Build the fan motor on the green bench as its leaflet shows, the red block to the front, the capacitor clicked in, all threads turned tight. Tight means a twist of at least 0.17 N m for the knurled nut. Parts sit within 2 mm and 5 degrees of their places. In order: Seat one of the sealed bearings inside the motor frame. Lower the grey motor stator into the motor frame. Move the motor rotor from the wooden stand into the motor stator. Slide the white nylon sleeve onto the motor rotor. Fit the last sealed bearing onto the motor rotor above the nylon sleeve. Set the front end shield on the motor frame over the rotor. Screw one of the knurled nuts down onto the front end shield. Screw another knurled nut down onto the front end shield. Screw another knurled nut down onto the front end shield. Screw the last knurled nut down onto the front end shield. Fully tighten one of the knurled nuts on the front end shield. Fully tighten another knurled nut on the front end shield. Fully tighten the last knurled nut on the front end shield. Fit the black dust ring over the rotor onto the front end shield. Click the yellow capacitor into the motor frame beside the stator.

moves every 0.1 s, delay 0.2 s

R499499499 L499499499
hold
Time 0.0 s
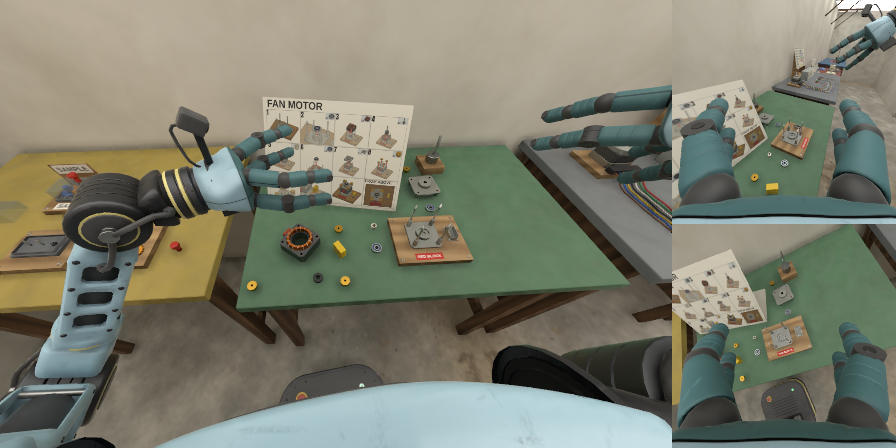C552 R586542317495573568595525479112t519434631i519566631m481566631r481434631e626546230 L491550320587507549549494413112t519566631i519434631m481434631r481566631e405601255

hold
hold
L500500498
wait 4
R500500499 L498499499
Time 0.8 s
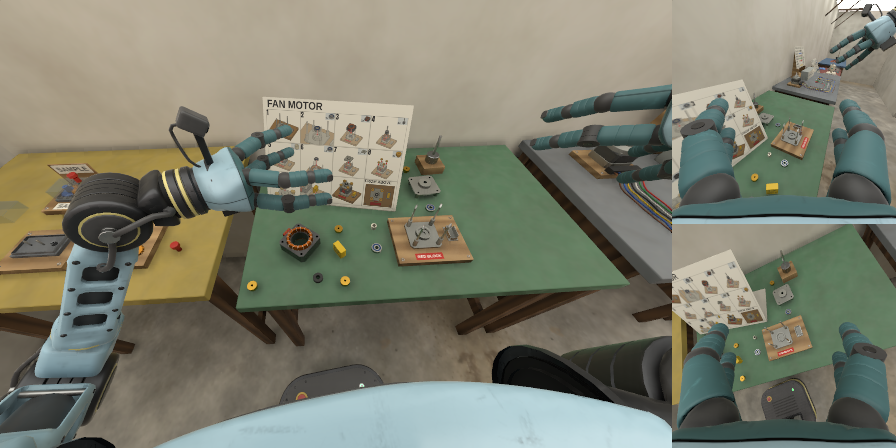C552 R586542317495573568595525479112t519434631i519566631m481566631r481434631e626546230 L491550320587507549549494413112t519566631i519434631m481434631r481566631e405601255

R499502505499499499500 L492499501499499501500
R498505513497499499500t500506500i500494500m500494500r500506500 L484499504497497503500
R497511528494497497500t500512500i500488500m500488500r500512500 L468499509493494507500
R496517542490496496500t500512500 L453499513490490511500
R495526553487495495500t500511500i500489500m500489500r500511500 L438498518487487514500
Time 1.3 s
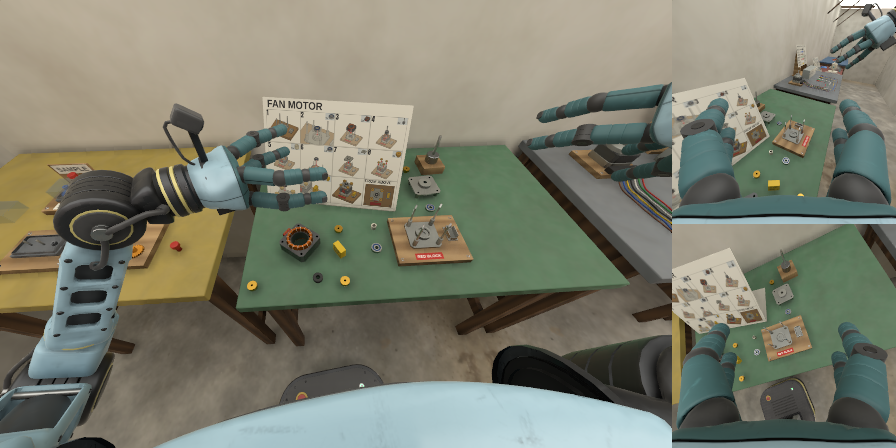C552 R586543321495575566595524480105t519440632i519561632m481561632r481439632e627544234 L487550322586511550551493414112t519566631i519434631m481434631r481566631e403599255

R495535560486494494500t500511500i500489500m500489500r500511500 L429498521486484515500
R494544561485494494500t500511496i500489498m500489498r500511498 L425497522486482516500e470464497
R495549559485493494500t500511490i500489493m500489493r500511493 L423497522487480516500e473465496
R495554555484493495500t500515484i500488487m500488487r500512487 L422497522488478516500e476466495
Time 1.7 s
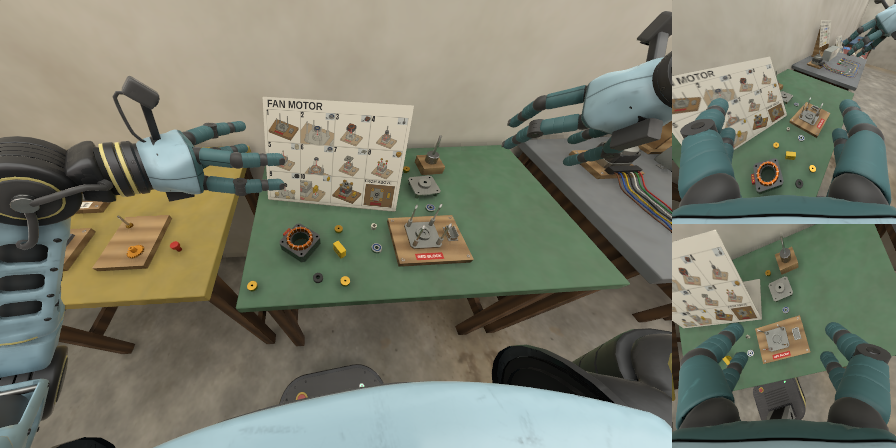C552 R585551336496583555597517482081t519452631i519550632m481550632r481450632e629542250 L470551327576528558563491423112t519566631i519434631m481434631r481566631e396592254

R495559551484493495500t500514484i500484483m500484483r500516483 L422497522489477515500
R495563547484493495500t500512488i500486485m500486485r500514485 L425498521491477514500
R495566543484492495500t500509492i500490489m500490489r500510489 L431498519493479512500
R496568539484492495500t500508496i500492493m500492493r500508493 L445499515495483510500
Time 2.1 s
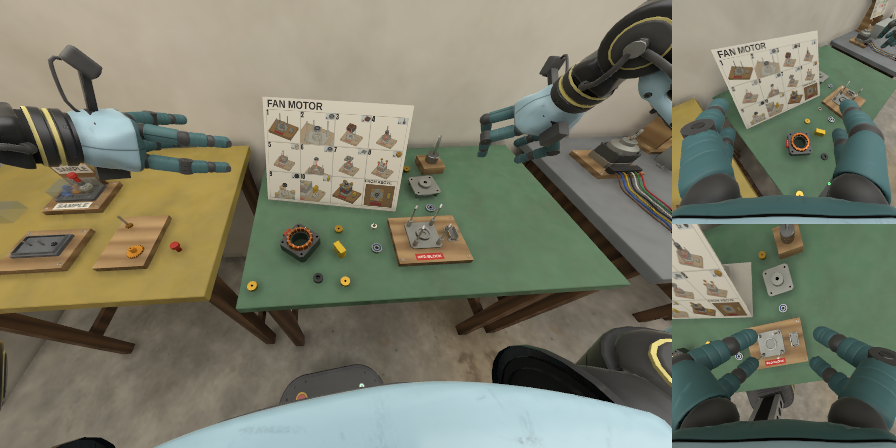C552 R584568353496592539599509488047t519470615i519533619m481533619r481467619e626549272 L446551334556548568580493440112t519566631i519434631m481434631r481566631e388581253

R497570535484492496500t500502498i500492496m500492496r500508496 L461499510497487507500
R497572530484492496500t500504499i500498498m500498498r500502498 L477500505
R498573526485492497500i500498499m500498499r500503499 L489500502
R498570521486492497500t500502499i500497498m500497498r500503498
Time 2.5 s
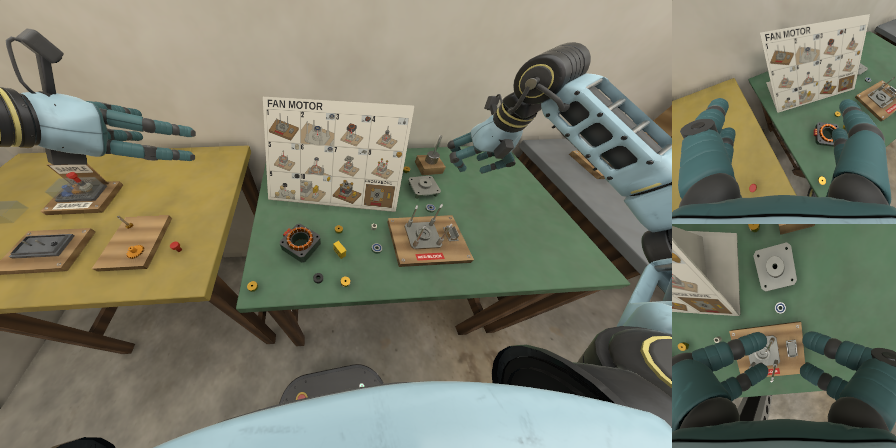C552 R583592366498598519600503496029t519477609i519522610m481522610r481478610e616560289 L428551340537556574590499456112t519566631i519434631m481434631r481566631e384574251

R499564517487493497500t500504498i500492496m500492496r500508496 L498500499500499501500
R499551512490494498500t500502499i500497498m500497498r500503498
R499536508493496498500t500505498i500494497m500494497r500506497 L500499499
R499521504496497499500t500498501i500502502m500502502r500498502
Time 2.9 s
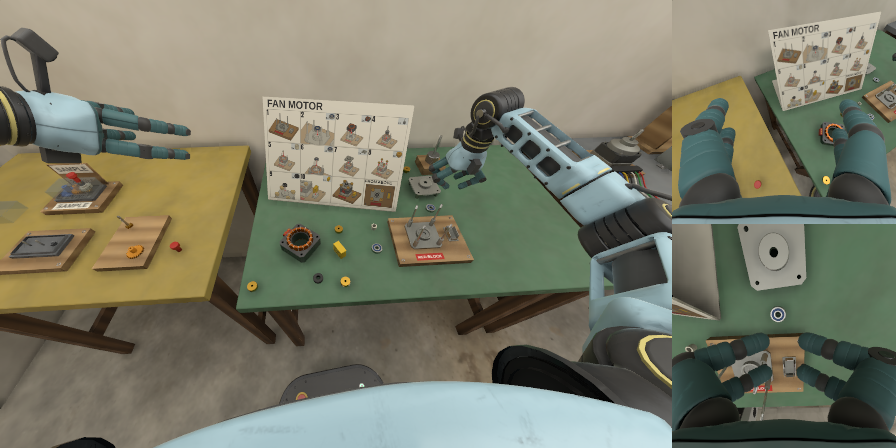C552 R583612372499600504600501504020t519481608i519518607m481518607r481482607e607566297 L427551340535557574590500457112t519566631i519434631m481434631r481566631e383573250

hold
Rt500497502
hold
hold
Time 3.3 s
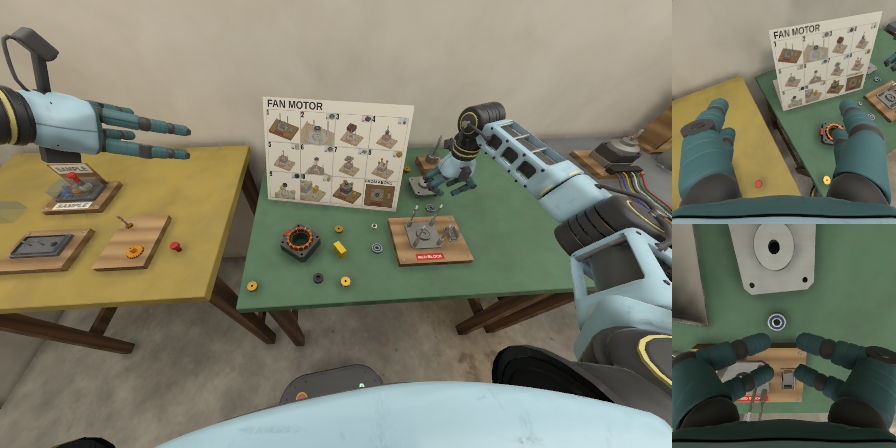C552 R582618373500600500600500506022t519480608i519519608m481519608r481482608e604568299 L427551340535557574590500457112t519566631i519434631m481434631r481566631e383573250

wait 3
R501499498 L500500498
R501498498 L500499497
hold
R500499498
hold
hold
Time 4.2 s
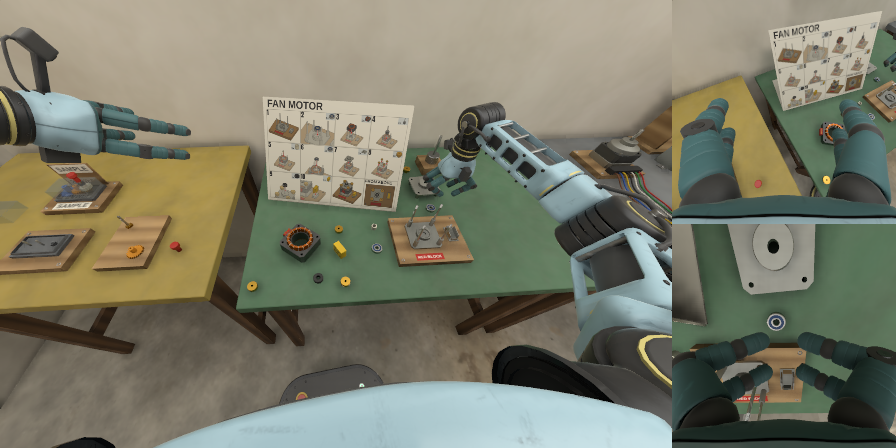C552 R583618373500600500600500506024t519480609i519520609m481520609r481481609e605568299 L427550340535557574590500457112t519566631i519434631m481434631r481566631e383573250

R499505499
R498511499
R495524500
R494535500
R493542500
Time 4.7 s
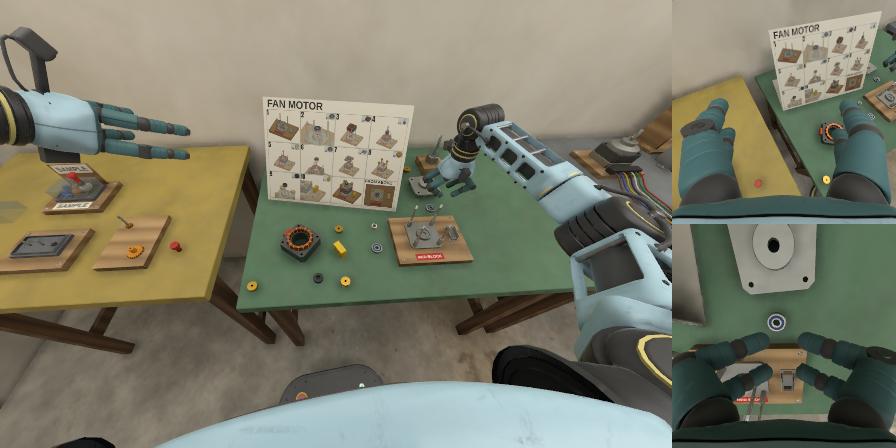C552 R582619373500600500600500506024t519480609i519520609m481520609r481481609e604568299 L427550340535557574590500457112t519566631i519434631m481434631r481566631e383573250

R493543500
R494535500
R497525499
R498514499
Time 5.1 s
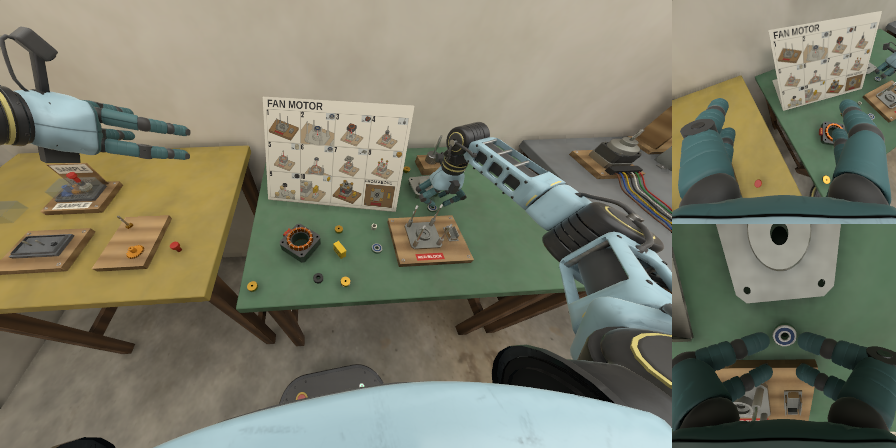C552 R580632373500600500600500506024t519480609i519520609m481520609r481481609e601573300 L427550340535557574590500457112t519566631i519434631m481434631r481566631e383573250

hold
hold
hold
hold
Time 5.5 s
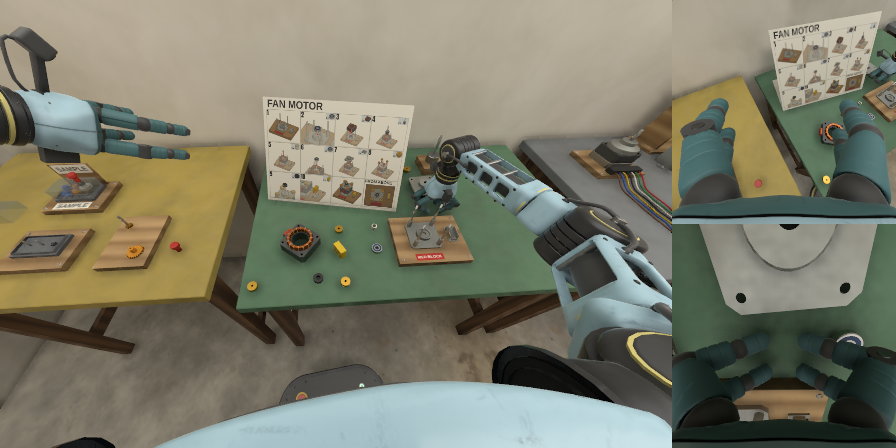C552 R579637373500600500600500506024t519480609i519520609m481520609r481481609e601574300 L427550340535557574590500457112t519566631i519434631m481434631r481566631e383573250

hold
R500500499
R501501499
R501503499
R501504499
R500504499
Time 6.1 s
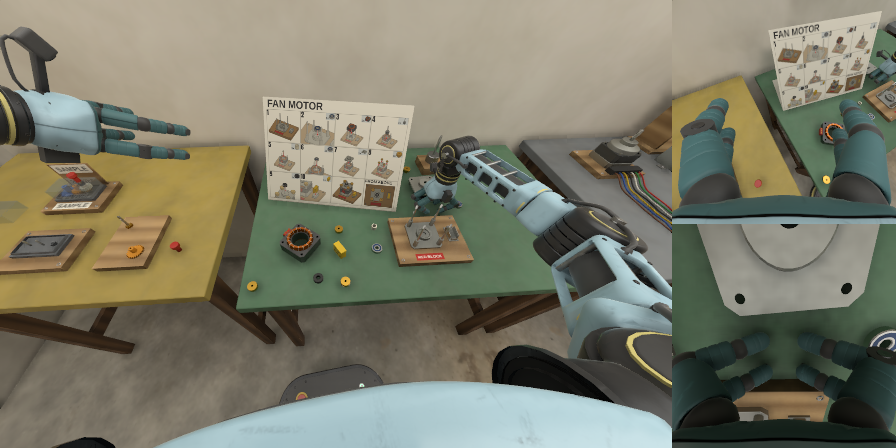C552 R580638373500600500600500506024t519480609i519520609m481520609r481481609e601574300 L427550340535557574590500457112t519566631i519434631m481434631r481566631e383573250

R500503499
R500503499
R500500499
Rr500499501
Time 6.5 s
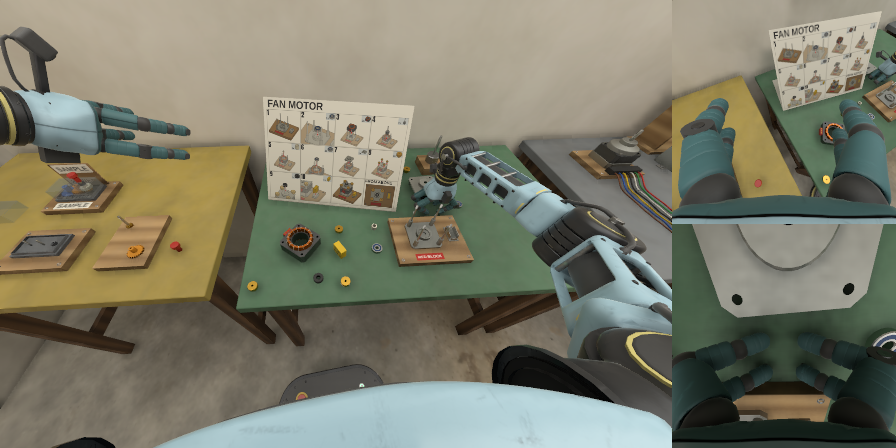C552 R580639374500600500600500506023t519480609i519520609m481520609r481481609e601575300 L427550340535557574590500457112t519566631i519434631m481434631r481566631e384573251

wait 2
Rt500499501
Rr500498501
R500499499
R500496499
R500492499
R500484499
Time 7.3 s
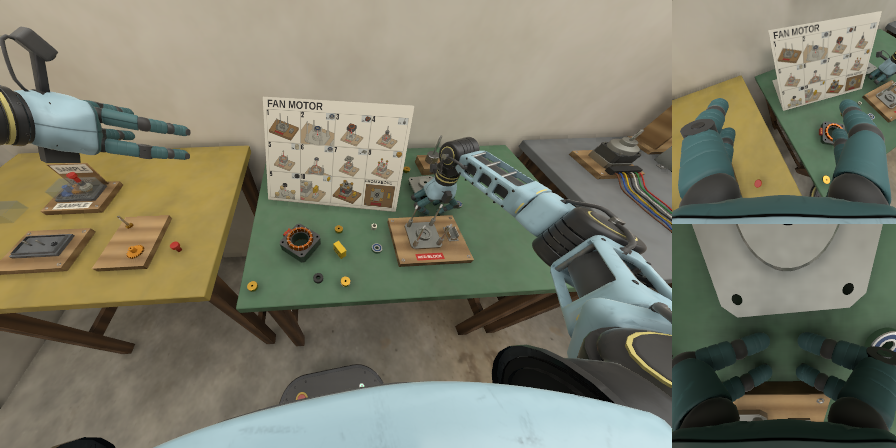C552 R580638373500600500600500506024t519480609i519520609m481520609r481479609e601574300 L427550340535557574590500457112t519566631i519434631m481434631r481566631e383573250

R500476499r500501499
R500471499
R500471499t500500499
R500476499
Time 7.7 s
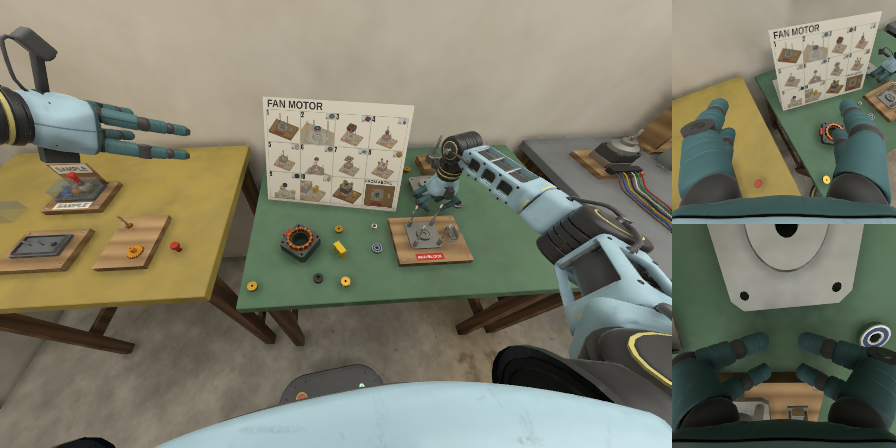C552 R580634373500600500600500506024t519479610i519520609m481520609r481479609e601573300 L427550340535557574590500457112t519566631i519434631m481434631r481566631e383573250

R500483499
R500490499
hold
hold
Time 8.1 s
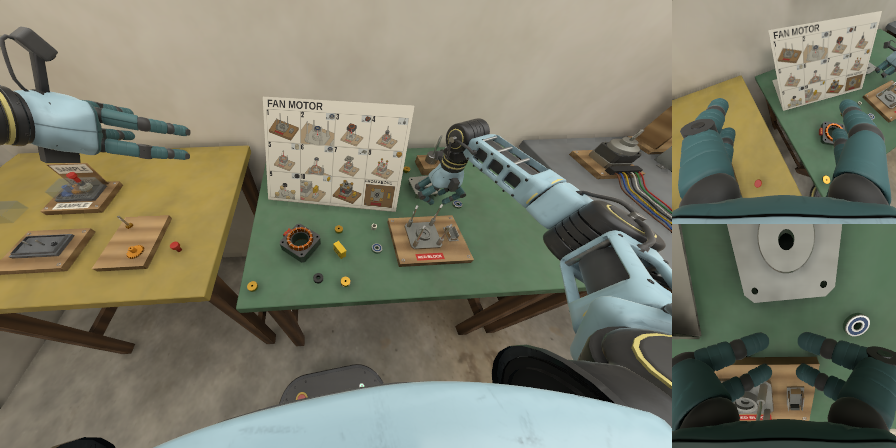C552 R580627374500600500600500506024t519480609i519520609m481520609r481480609e603571300 L427550340535557574590500457112t519566631i519434631m481434631r481566631e383573250

hold
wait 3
R498494498500497500500
R496488498500492500500
R489477497500484500500
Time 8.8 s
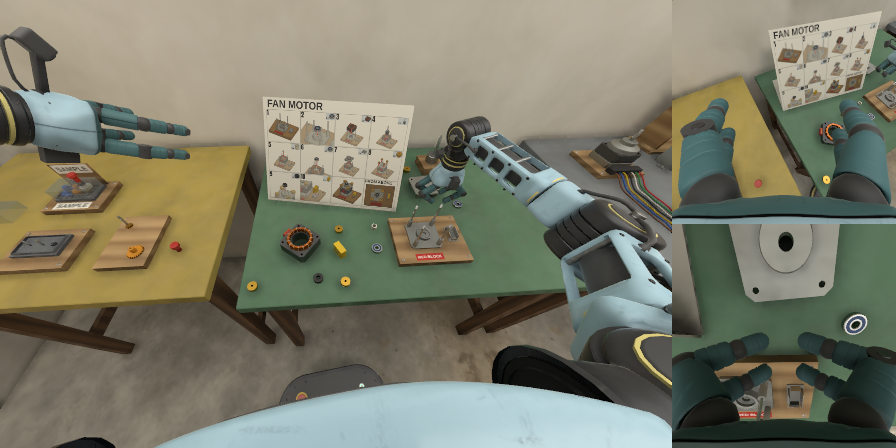C552 R579626374500600500600500506024t519480609i519520609m481520609r481480609e603570300 L427550340535557574590500457112t519566631i519434631m481434631r481566631e383573250

R482467495500476500500
R472461493500468500500
R464461492500463501500
R458469491500463501500
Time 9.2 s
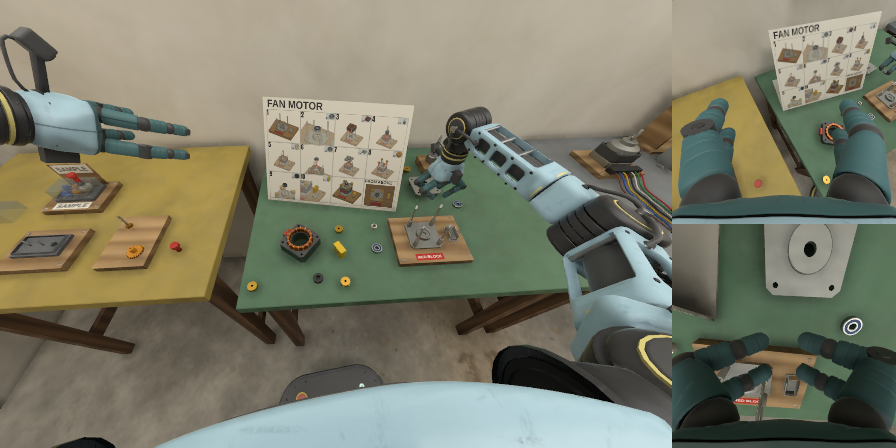C552 R576619373500600500597500524024t519480609i519520609m481520609r481480609e603569301 L427550340535557574590500457112t519566631i519434631m481434631r481566631e383573250

R458480490500465500500
R466491492500472500500
R475499494500480500500
R486501496500488500500
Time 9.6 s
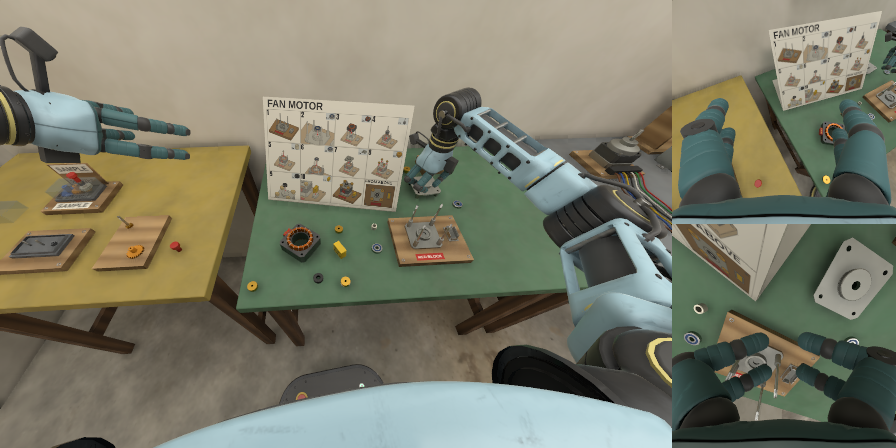C552 R564610370500600501581500559024t519480609i519520609m481520609r481480609e601566303 L427550340535557574590500457112t519566631i519434631m481434631r481566631e383573250

hold
hold
hold
hold
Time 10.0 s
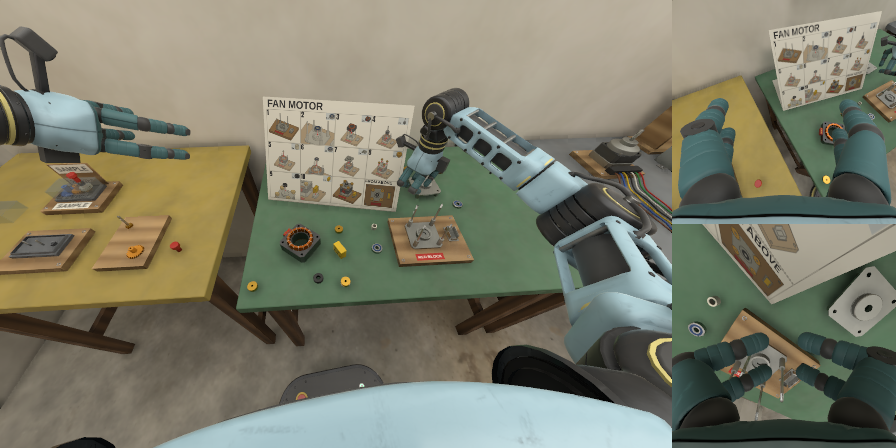C552 R559610369500600501572500570024t519480609i519520609m481520609r481480609e599566304 L427550340535557574590500457112t519566631i519434631m481434631r481566631e383573250

R500498499 L500497499
R500491499e498493501 L500491499e500492501
R500482499e498484501 L500482499e501483502
R500472499e498475501 L501473498e501474502
R500466498e498470501 L501466498e501469503
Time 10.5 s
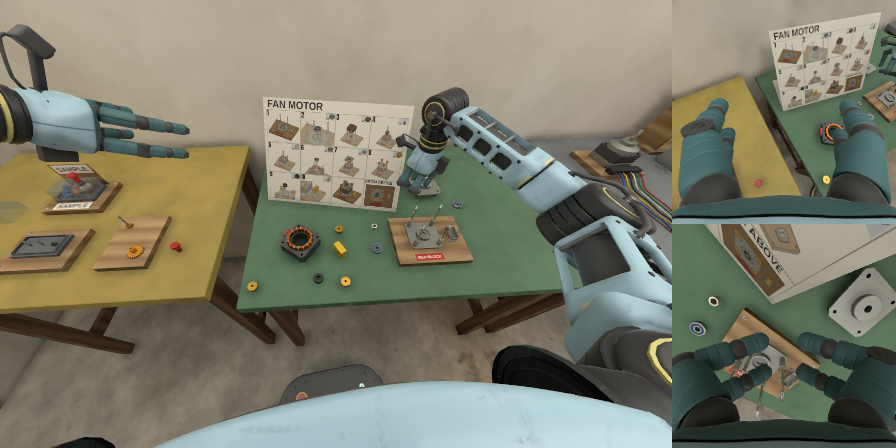C552 R559609369500600500572500570024t519480609i519520609m481520609r481480609e599566304 L427550340535557574590500457112t519566631i519434631m481434631r481566631e383573250

R500465498e498468501 L501465498e501467503
R500465499e498468501 L500465499e500467503
R500469499e498469501 L500469499e500470501
R501476499e499472500 L500476499e500473498
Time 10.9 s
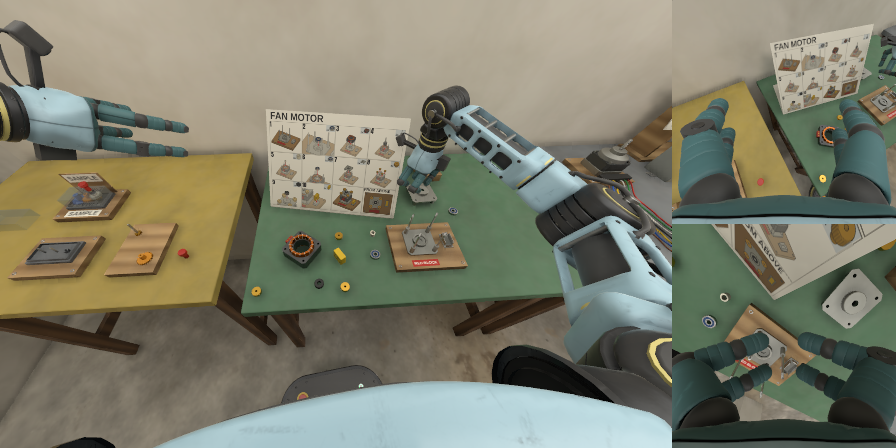C552 R558609369500600500572500570024t519480609i519520609m481520609r481480609e599567305 L427549339535557574590500457112t519566631i519434631m481434631r481566631e383574251

R501485499
R501493499
hold
L500498499
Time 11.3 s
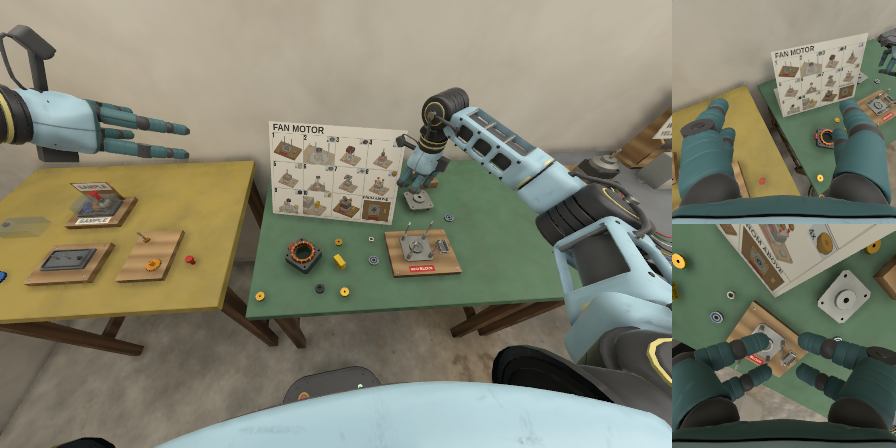C552 R559610369500600500572500570024t519480609i519520609m481520609r481480609e599567304 L427550340535557574590500457112t519566631i519434631m481434631r481566631e383573250

hold
hold
hold
B497504498
B488513492
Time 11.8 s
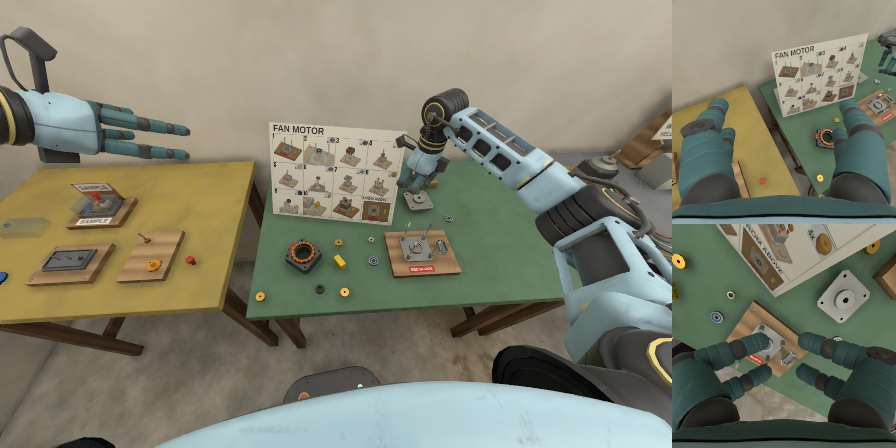C552 R559610369500600500572500570024t519480609i519520609m481520609r481480609e599566304 L427550340535557574590500457112t519566631i519434631m481434631r481566631e383573250

B477524484
R497496494500500500500 B469534478
B464539476
B464538476
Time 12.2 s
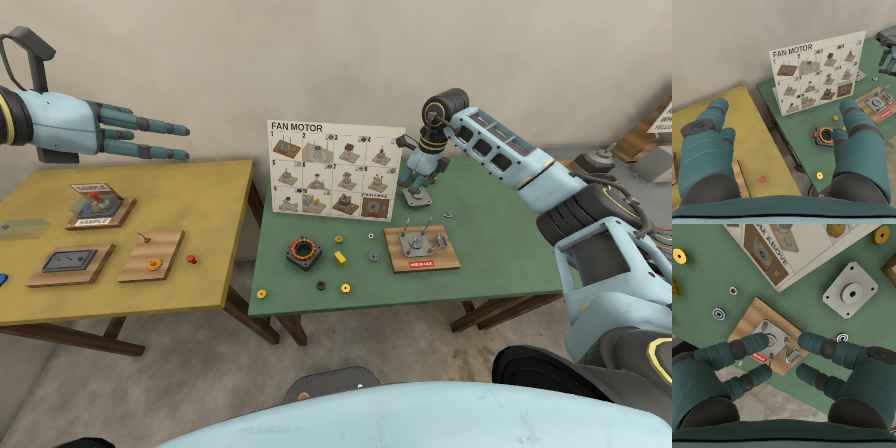C553 R558611368500600500572500570024t519480609i519520609m481520609r481480609e597566299 L427550339535558574590500457112t519566631i519434631m481434631r481566631e380573246

B470533479
B479523485
B490511493
hold
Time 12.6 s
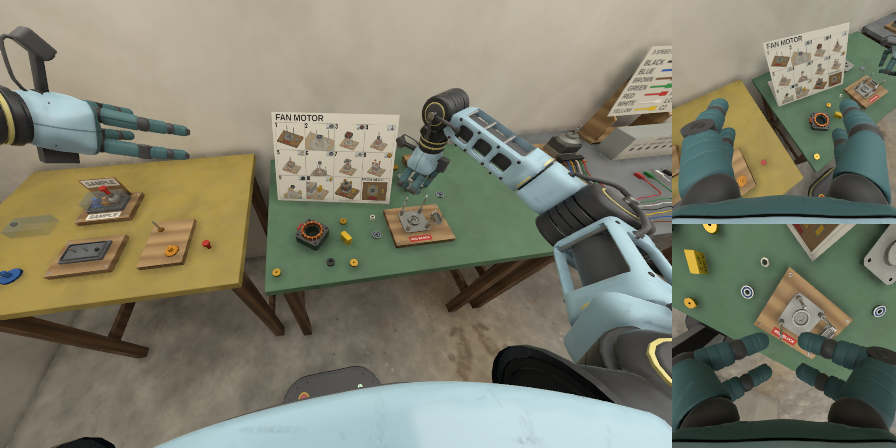C552 R559609370500600500572500570024t519480609i519520609m481520609r481480609e599567305 L427550340535557575590500457112t519566631i519434631m481434631r481566631e384573252

hold
hold
hold
hold
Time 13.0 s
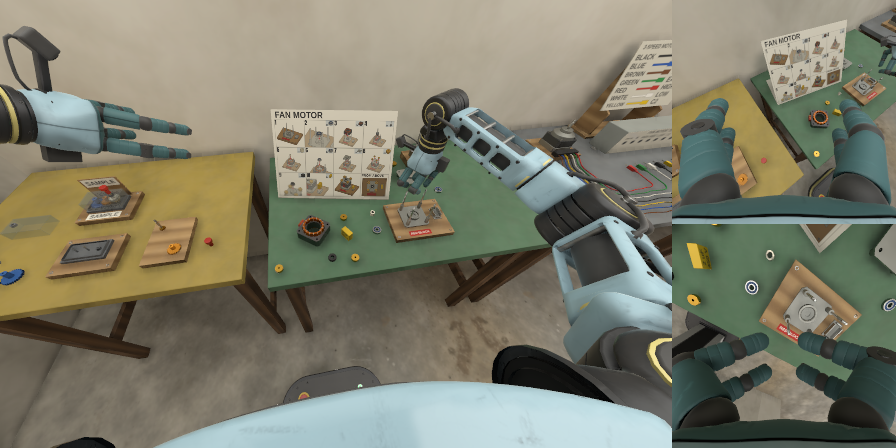C552 R559610370500600500572501570024t519480609i519520609m481520609r481480609e598566304 L427550340535557574590500457112t519566631i519434631m481434631r481566631e383573251

hold
hold
hold
hold
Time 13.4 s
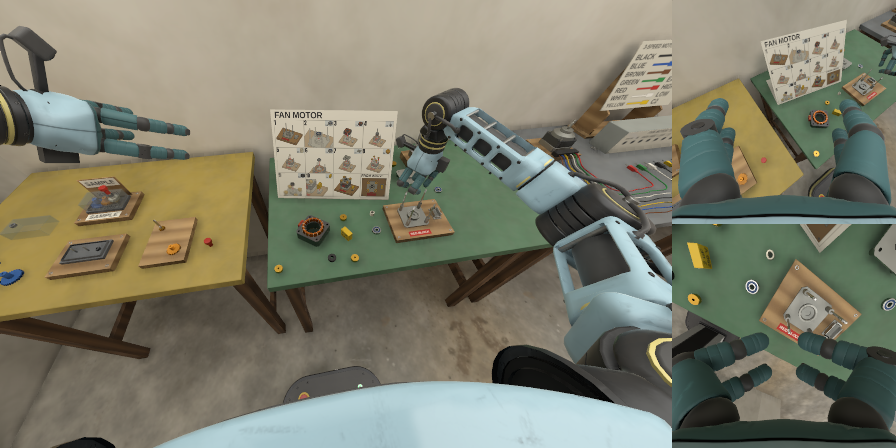C552 R559610369500600500572500570024t519480609i519520609m481520609r481480609e599566305 L427550339535557574590500457112t519566631i519434631m481434631r481566631e384573251

hold
hold
hold
hold
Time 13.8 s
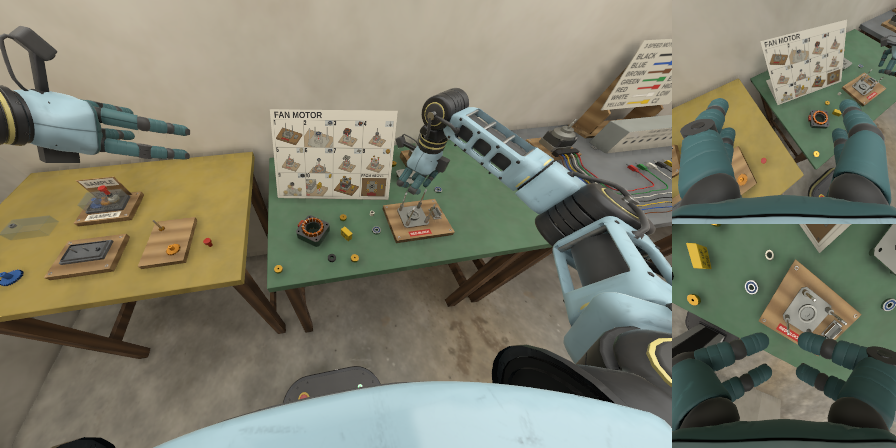C552 R559610369500600500572500570024t519480609i519520609m481520609r481480609e599566304 L427550339535557574590500457112t519566631i519434631m481434631r481566631e383573250

R495504498500497500500
R489510497500492500500
R478523494500484500500
R469536493500476500500
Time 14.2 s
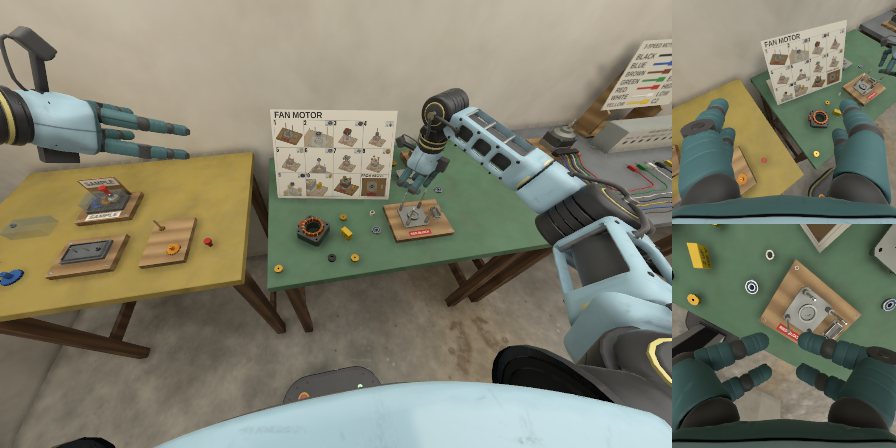C552 R558610369500600500571500571024t519480609i519520609m481520609r481480609e598567305 L427550340535557574590500457112t519566631i519434631m481434631r481566631e383573250

R462551492500468500500
R460560491500464500500
R463563491500463500500
R469561492501465501500
